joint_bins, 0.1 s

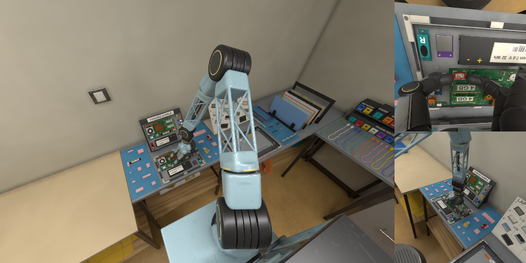R joints 26 50 23 120 -47 19 -57, 599 -38 15, 0 7 -100, -4 100 7, 25, tips 0 -25 158, 30 125 157, 0 23 160, -30 124 158. Torso joints 563. Base. Camera 12 168 935, 62 -30 -72, -44 -90 0

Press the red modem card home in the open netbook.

128 128 129 128 128 129 128 42 128 128 128 128 128 128 128 128 128 128 128 128 128 128 128 128
